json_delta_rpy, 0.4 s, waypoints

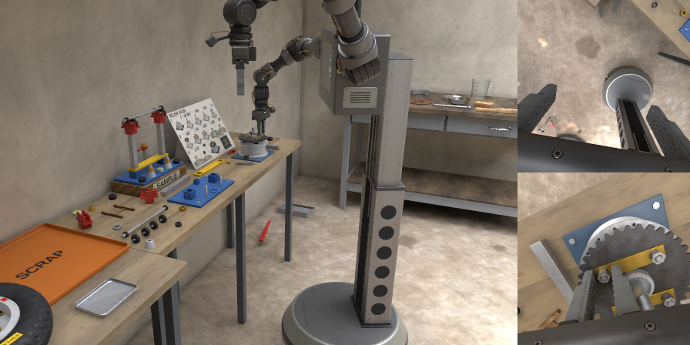R 356 -627 123, 0 1 -100, 58 82 0, 20. L 448 374 540, 0 0 -100, 0 -100 0, 110. Base. Camera 434 1746 785, -3 -94 -35, -100 3 0

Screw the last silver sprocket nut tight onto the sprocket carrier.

{"right": {"position": {"x": 0.1, "y": 0.0, "z": 0.5}, "rotation": {"roll": 0.0, "pitch": -0.1, "yaw": 29.3}}, "left": {"position": {"x": 0.0, "y": -0.2, "z": 1.1}}}
